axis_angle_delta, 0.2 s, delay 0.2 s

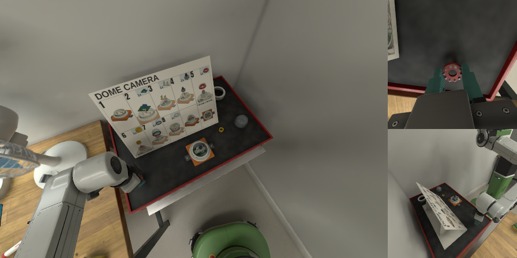R 589 391 27, 0 0 -100, -80 -59 0, 33. Base. Head -11 64. Camera 503 183 571, 43 -8 -90, -19 -98 0

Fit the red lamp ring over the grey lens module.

position: 1.5 -5.8 5.4; rotation: -0.03 -0.01 1.00 8.8; gripper: 2.9
head: 0.0 -0.1
